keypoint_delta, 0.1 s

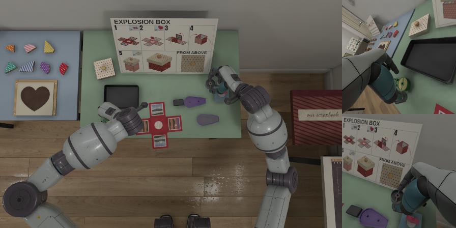R 178 1218 280, -46 89 -4, -9 0 100, 23, tips 21 28 153, 23 85 155, 9 56 79. L -268 1274 129, -14 97 -22, 83 0 -55, 40, tips 21 -16 153, 22 -100 154, 8 -54 93. Base. Camera 1317, 0 99 12, 100 0 0

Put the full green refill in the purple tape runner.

R500500500499500515501500485t501507499i501492499m500500500 L499515497495500503505500497t500496500i500505500m500500500 B500500500
